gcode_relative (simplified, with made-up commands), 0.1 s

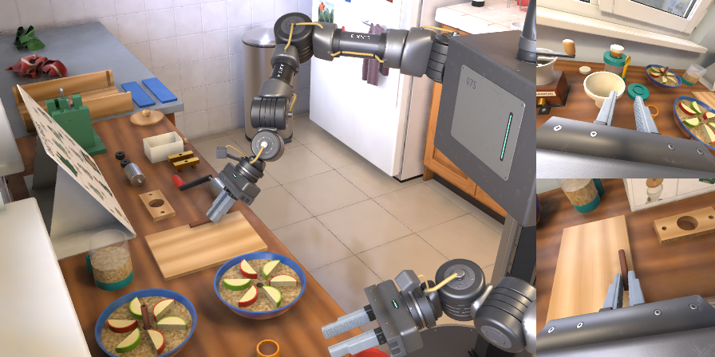R 662 -220 29, 69 16 -71, 23 -97 1, 11. L 569 332 143, 94 -8 -34, -9 -100 0, 31. Camera 822 928 816, -21 -83 -51, -97 25 -1

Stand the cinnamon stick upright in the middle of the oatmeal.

T1 G91 G1 X-0.2 Y-0.8 Z9.7 A0.0 B0.0 C0.0 S7.2
